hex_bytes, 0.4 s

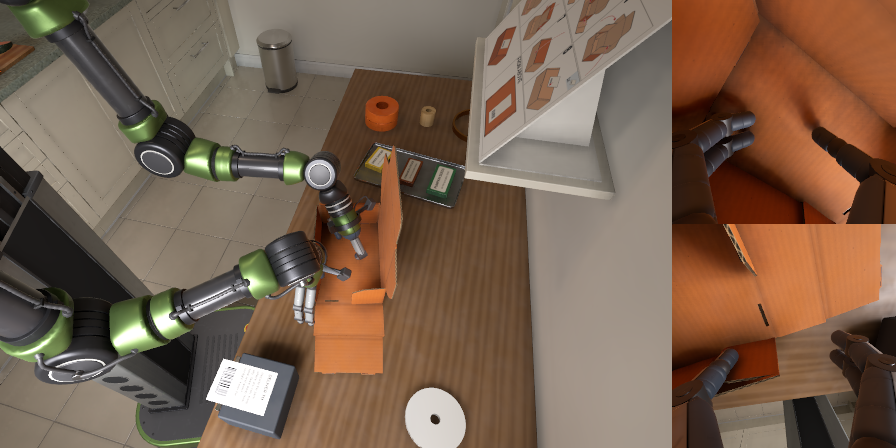R -80 756 374, -2 100 -10, -24 -10 -97, 102, tips 0 -60 145, 12 59 147, -12 59 147. L 4 800 534, 10 99 7, 49 1 -87, 59, tips 0 38 137, 12 -37 139, -12 -38 138. Base. Camera 812, -3 80 60, 100 4 0

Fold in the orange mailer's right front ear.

A809027B380080080040F8008738178007CD8078007C88077FD7FD7FD80080080081B80080080080080080080080880D800800800
